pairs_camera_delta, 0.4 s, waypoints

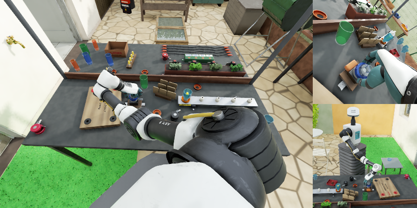R -146 -49 827, -1 58 81, 94 -28 21, 47, tips 15 16 124, 24 77 125, 6 78 125, -10 42 56, -22 42 51. Base. Head -43 54. Camera 1530, 0 -58 -81

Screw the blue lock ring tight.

position x=+1 y=+0 z=+0 rotation rx=-0.1 ry=+10.6 rz=+13.7 grip=-15 thumb thumb_x=+1 thumb_y=+17 thumb_z=-3 index index_x=-1 index_y=-8 index_z=-1 middle middle_x=-1 middle_y=-9 middle_z=-2 ring ring_x=-1 ring_y=-1 ring_z=+1 little little_x=+0 little_y=+0 little_z=+0 | base forward=+0 left=+0 turn_left=+0.0
